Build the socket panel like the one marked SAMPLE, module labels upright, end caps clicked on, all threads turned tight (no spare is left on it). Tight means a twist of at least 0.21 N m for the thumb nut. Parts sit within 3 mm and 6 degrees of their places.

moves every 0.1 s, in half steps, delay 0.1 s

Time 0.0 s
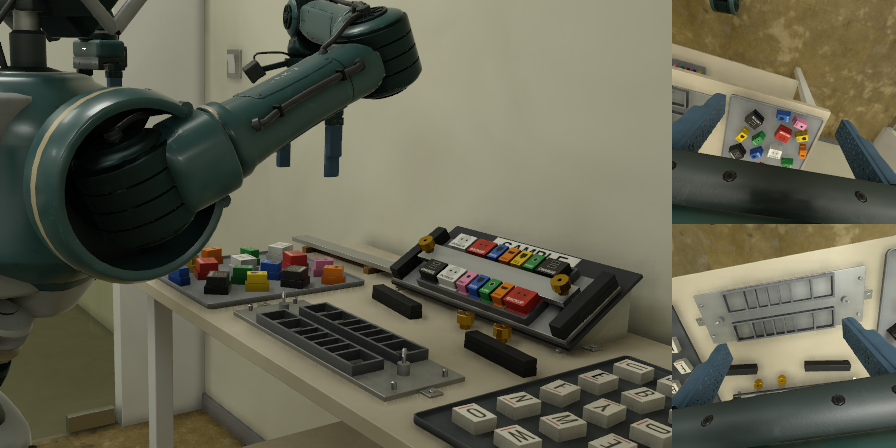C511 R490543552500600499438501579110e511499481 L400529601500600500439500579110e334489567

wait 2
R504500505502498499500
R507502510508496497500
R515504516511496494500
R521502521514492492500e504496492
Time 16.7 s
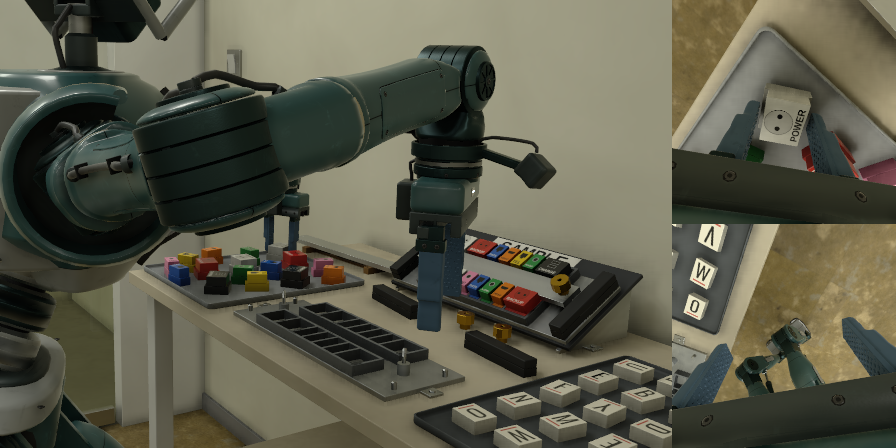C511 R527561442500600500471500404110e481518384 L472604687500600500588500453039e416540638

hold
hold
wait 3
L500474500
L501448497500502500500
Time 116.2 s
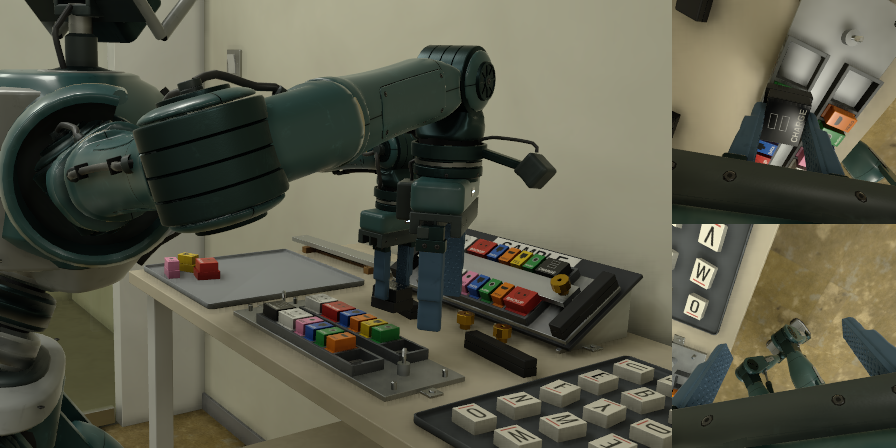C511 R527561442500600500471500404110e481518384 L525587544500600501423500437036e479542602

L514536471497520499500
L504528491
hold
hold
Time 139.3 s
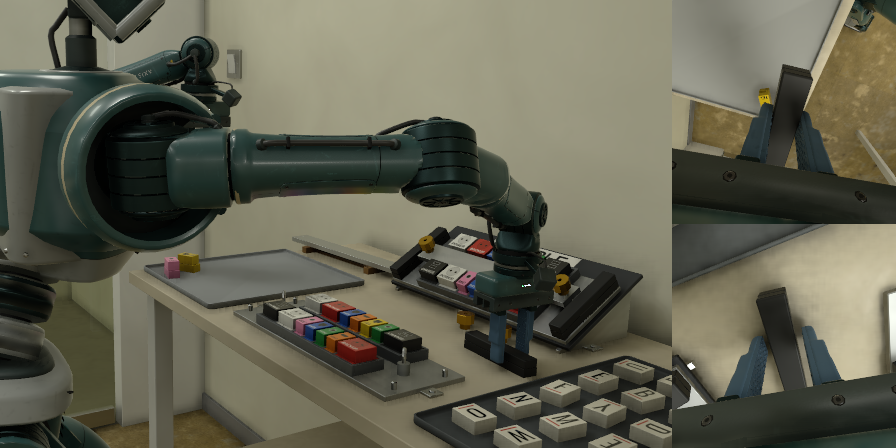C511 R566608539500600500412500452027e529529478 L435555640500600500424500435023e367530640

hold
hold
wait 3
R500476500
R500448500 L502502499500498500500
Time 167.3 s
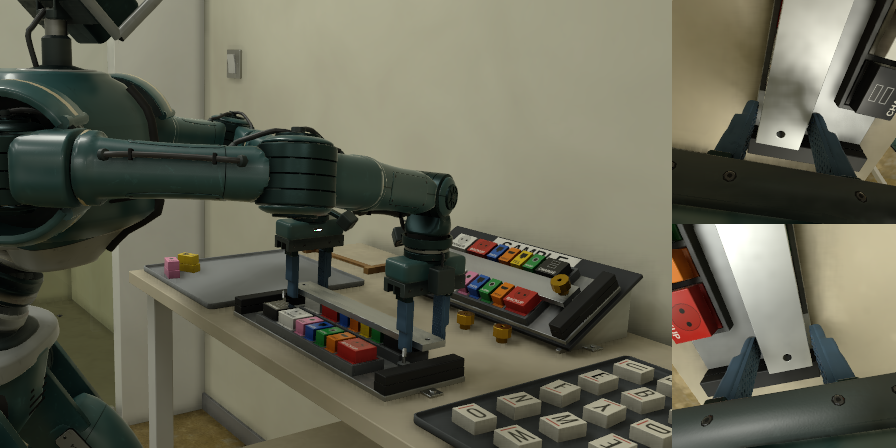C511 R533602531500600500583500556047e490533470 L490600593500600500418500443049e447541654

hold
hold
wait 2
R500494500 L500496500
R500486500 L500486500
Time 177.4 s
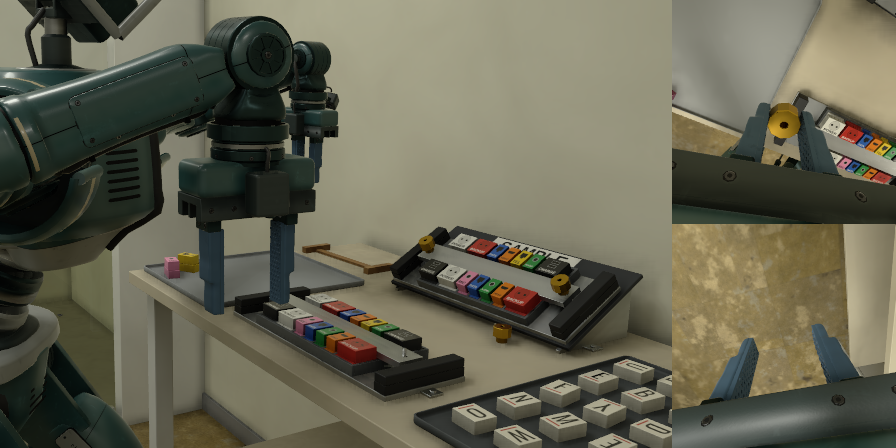C511 R482557427500600500582500557054e420528393 L485555626501600500574500432029e425529661

hold
L499500501
hold
B500500501
B500499506
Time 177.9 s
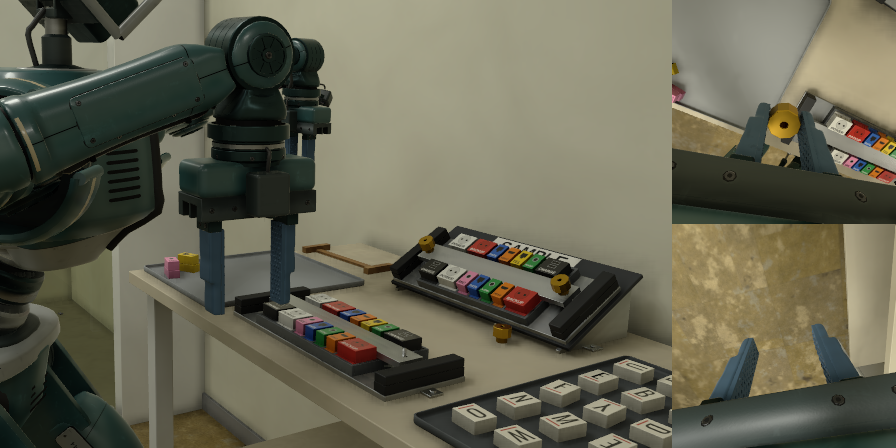C511 R482557427500600500582500557054e421528393 L483555627500600500574500432029e424529662

B501498516
B502496528
B502495541
B502494551
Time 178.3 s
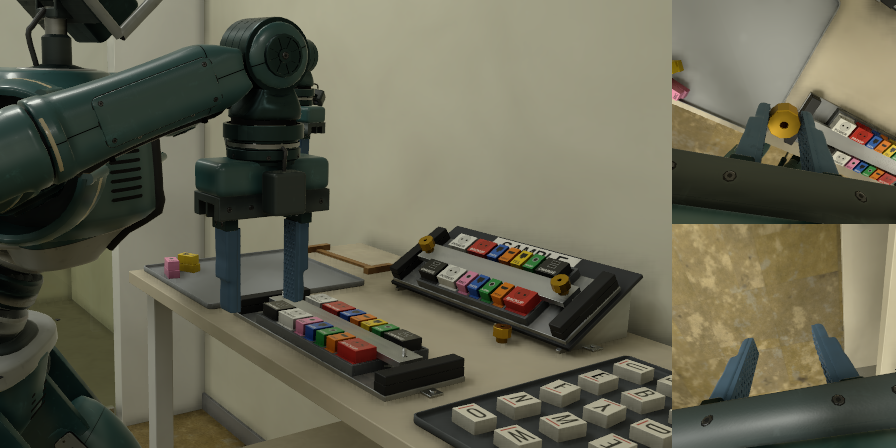C511 R488557431500600500579500561054e431528393 L478555631500600500577500437029e414529662

B503493560
B503492568
B504491575
B504490579
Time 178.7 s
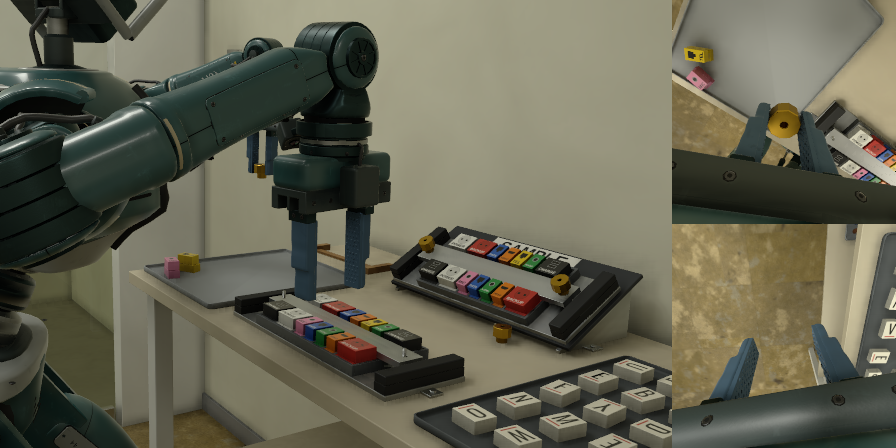C511 R505557445500600500567500574054e457528398 L460555640500600500587500452029e390529659

B504490581
B504490582
B504490581
B504490578
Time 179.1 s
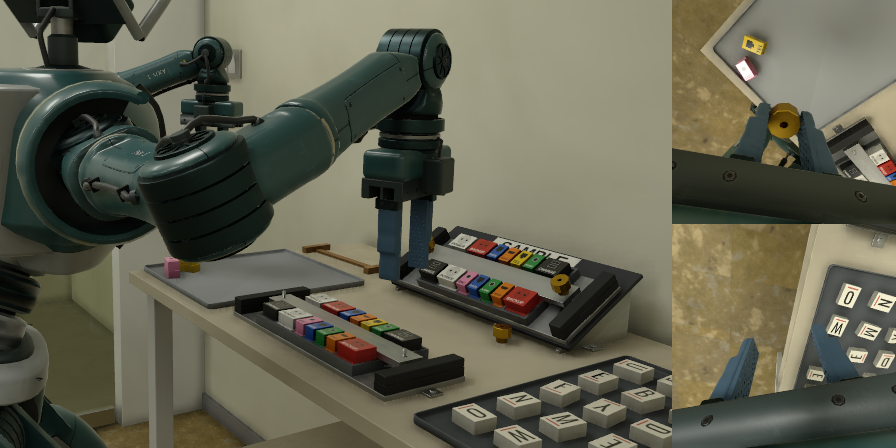C511 R523557468500600500548500588054e488528411 L434555646500600500596500473029e361529648

B504491573
B504492567
B503493559
B502494549
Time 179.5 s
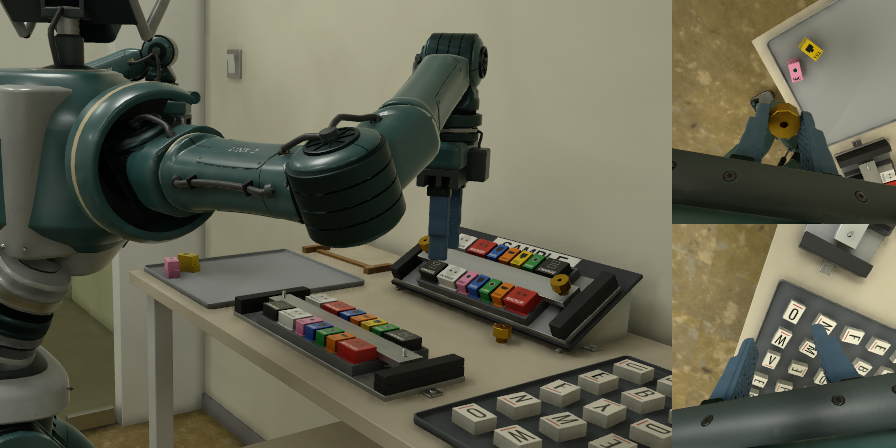C511 R535557491500600500529500596054e510528427 L410555647500600500600500494029e340529635

B502496538
B501497527
B501498514
hold
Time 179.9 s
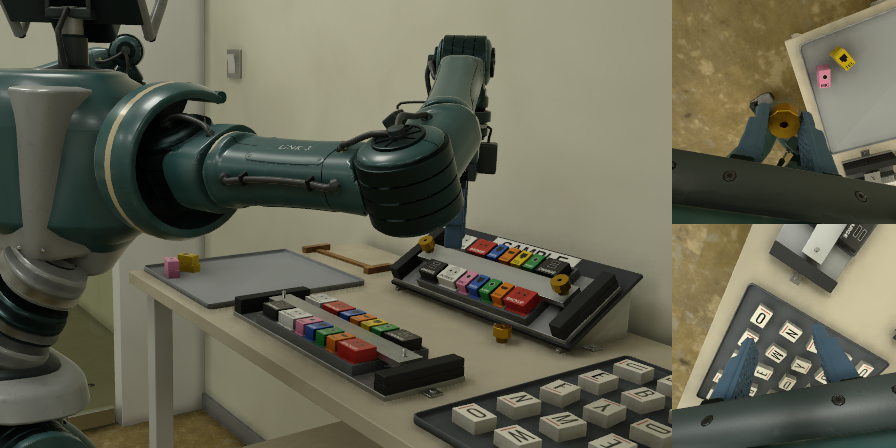C511 R539557503500600499519500598054e519528435 L399555646500600500600500504029e332529628

hold
hold
hold
E499500
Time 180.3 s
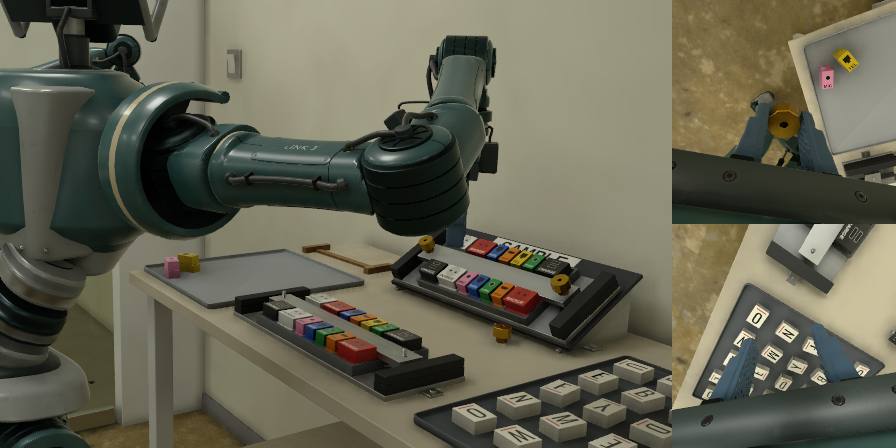C511 R539557503500600500519500598054e519528435 L399555646500600500600500504029e332529628

E485500
E460500
E427500
E395500
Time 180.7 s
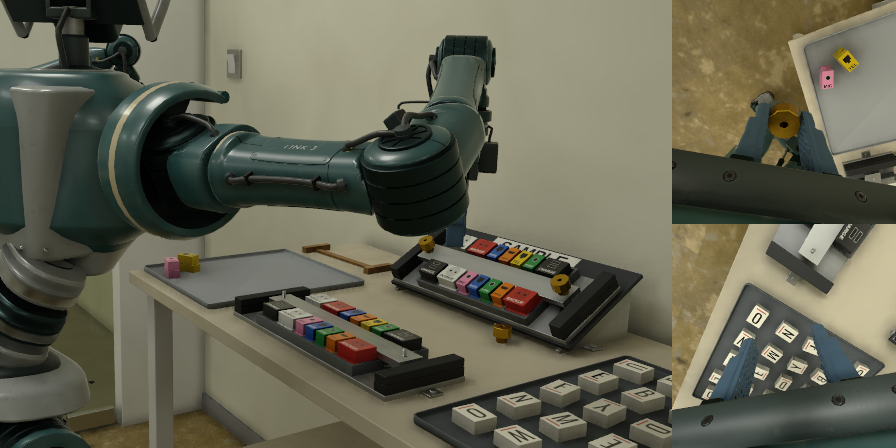C511 R539557503500600500519500598054e519528435 L399555646500600500600500504029e332529628

E368500
E350500
E343500
E347500
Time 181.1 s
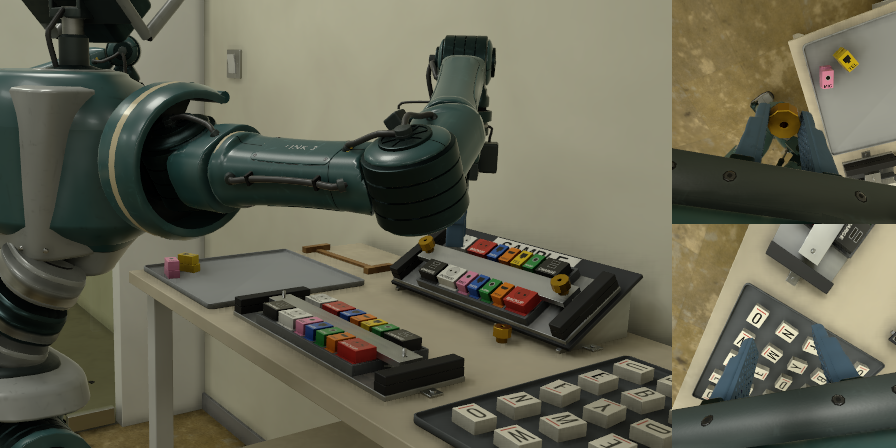C511 R539557503500600500519500598054e519528435 L399555646500600500600500504029e332529628

E362500
E387500
E421500
hold
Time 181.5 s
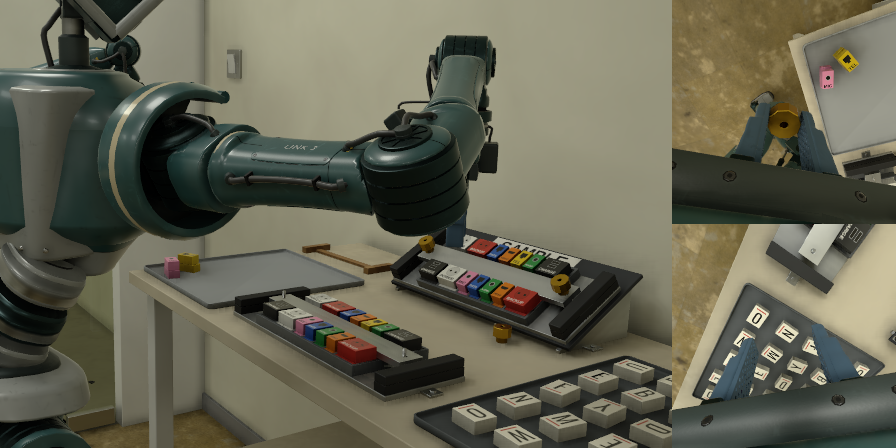C511 R539557503500600500519500598054e519528435 L399555646500600500600500504029e332529628

hold
hold
hold
hold
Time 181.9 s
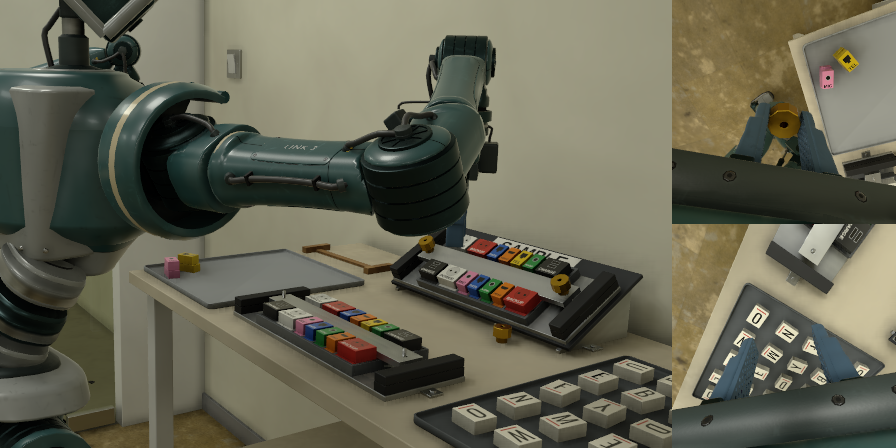C511 R539557503500600500519500598054e519528435 L399555646500600500600500504029e332529628

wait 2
R509510521500494500500
R520522544500486500497
R535536570500478500500
R543542586500472500500
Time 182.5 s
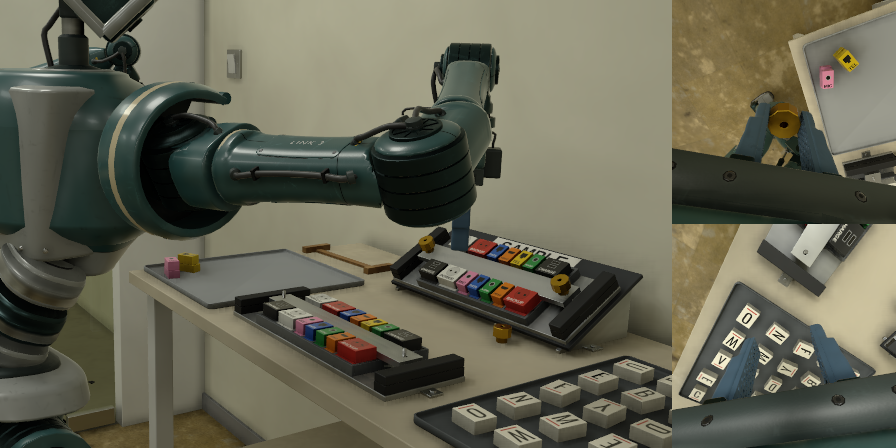C511 R543561511500600499510501600051e523525441 L399555646500600500600500504029e332529628

R549548598500468500500
R550550602500466498497
R550550602502466499500e537488595
R550550602502466499500e532492600
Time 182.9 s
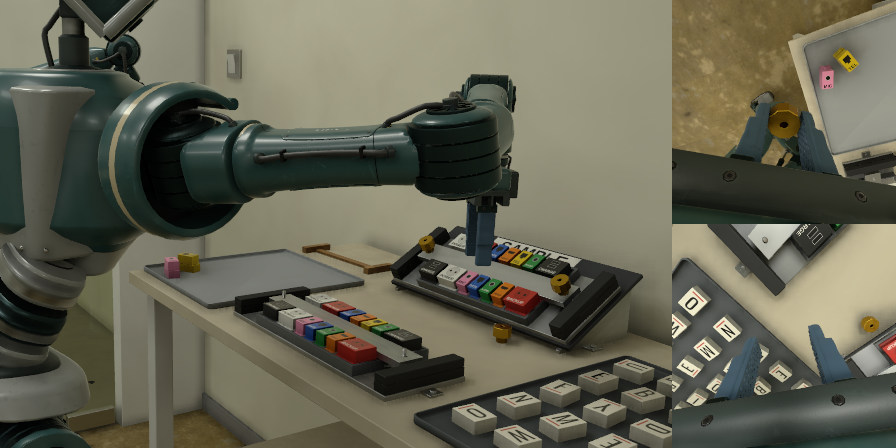C511 R552571531500600499487501599048e532522460 L399555646500600500600500504029e332529628

R551550605502468499500e526500605
R551552605500468498496e519508609
R552552603500466498500
R549552598502468499500
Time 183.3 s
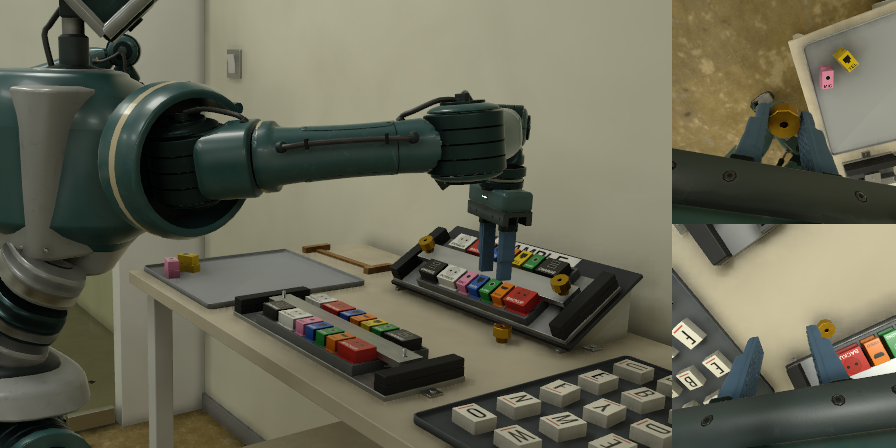C511 R563582552500600499464501593044e536523483 L399555646500600500600500504029e332529628

R539556579502474499500
R528560556502482499500
R515558530500490498500
R507548512
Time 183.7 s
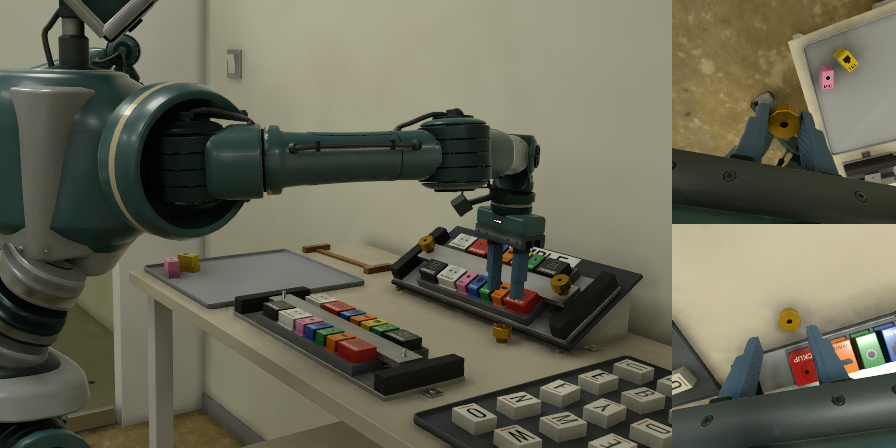C511 R569594565500600500451500587044e535530498 L399555646500600500600500504029e332529628

R503530503
hold
hold
hold
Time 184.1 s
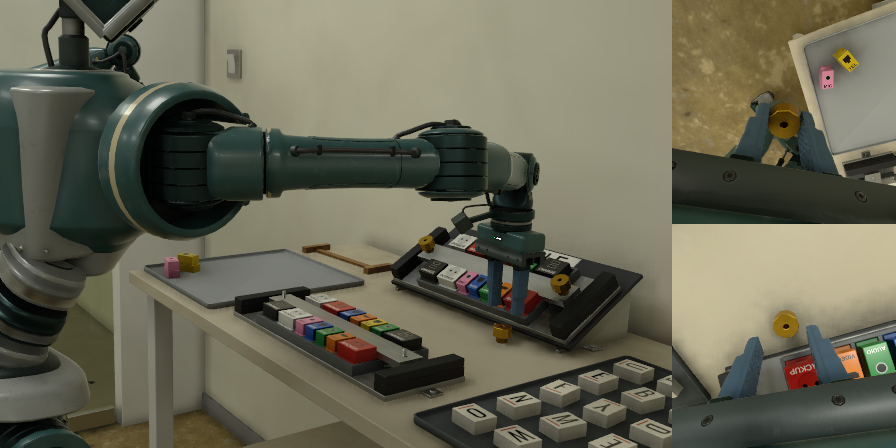C511 R569598565501600500451501587044e535531499 L399555646500600500600500504029e332529628

hold
R500510502500480500500
R498524501500462500500
R498536501500460502500
R500540502500470502500
